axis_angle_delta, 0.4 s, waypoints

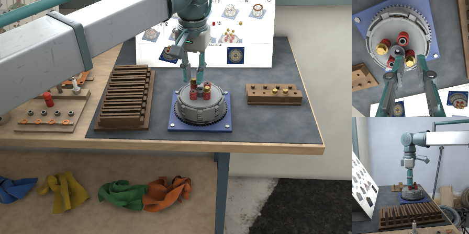R 678 -488 103, -1 0 -100, 29 96 0, 20. Base. Camera -12 -528 581, 74 10 -66, 9 -99 -5

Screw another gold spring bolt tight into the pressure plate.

rotation: 0.00 0.00 1.00 35.4
base: 0.0 0.0 0.0
